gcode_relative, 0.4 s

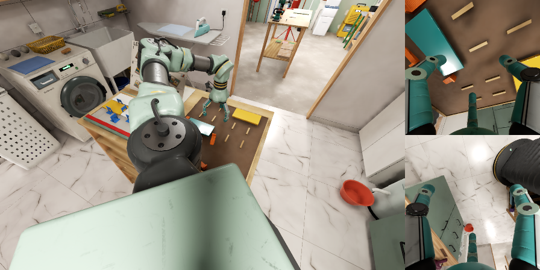R 345 -476 268, 0 0 -100, 0 100 0, 142, tips 0 -82 147, 71 41 147, -71 41 147. L 319 628 93, -3 -3 -100, 69 73 -4, 108, tips 0 63 147, 54 -31 147, -53 -31 147. Base. Head 71 50. Camera 48 74 643, 21 61 -77, 95 -33 0

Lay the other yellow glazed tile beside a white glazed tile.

T1 G91 G1 X0.4 Y0.1 Z0.0
T2 G91 G1 X109.0 Y-13.5 Z-8.9 A1.4 B-0.9 C-2.2 S108.3
